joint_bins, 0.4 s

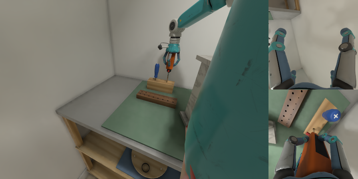R joints 41 94 -73 56 -63 67 -123, 316 -757 214, 0 0 -100, -1 -100 0, 35, tips 0 -23 122, 26 0 122, 0 26 122, -22 0 122. L joints 7 83 -56 107 51 42 -41, 400 352 232, 74 -67 -2, 49 57 -66, 126, tips 0 86 115, 86 0 115, 0 -86 115, -86 0 115. Torso joints 623. Base. Head -55 30. Camera 128 -74 403, 50 -71 -50, -82 -58 0

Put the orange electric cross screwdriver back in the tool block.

125 124 128 125 129 125 127 42 128 128 128 128 128 128 128 128 128 128 128 128 128 128 128 128 128 128 128 255 128 128 128 128 128 128 128 128 128 128 128 128 128 128 128 128 128 128
